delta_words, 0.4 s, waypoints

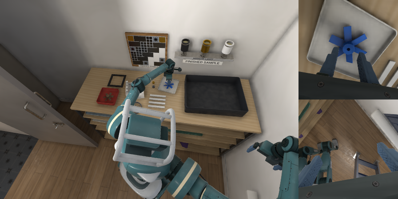R 484 772 143, 0 100 0, 75 0 -67, 110. L 101 997 831, -1 100 0, -12 0 -99, 38. Base. Camera 1055, -6 84 55, 100 7 0

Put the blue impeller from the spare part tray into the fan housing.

R right 0 L right 1 down 24 B500500500
